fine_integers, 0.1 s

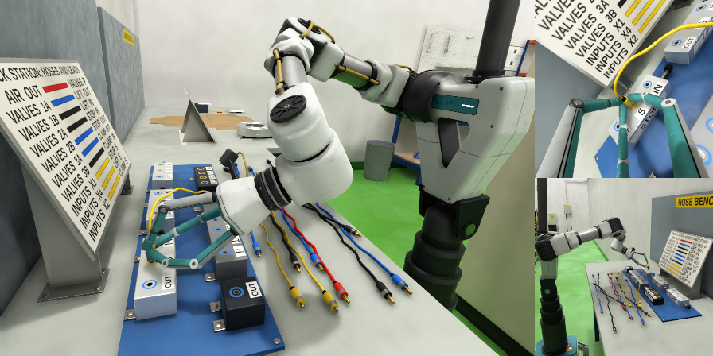R 727 97 78, 79 -28 -54, -59 -13 -80, 6, tips 0 -8 197, 15 6 200, -4 0 197. Base. Camera 682 523 354, -29 -89 -35, -96 29 6
72742,9740,7812,-17113,17360,-11993,611,0,-756,19670,1535,558,20046,-446,26,19658,0,0,0

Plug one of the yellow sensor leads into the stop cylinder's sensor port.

72424,9746,6833,-17206,17435,-11914,2053,0,1163,18894,-1862,-843,18546,1496,-718,18759,-3,8,0
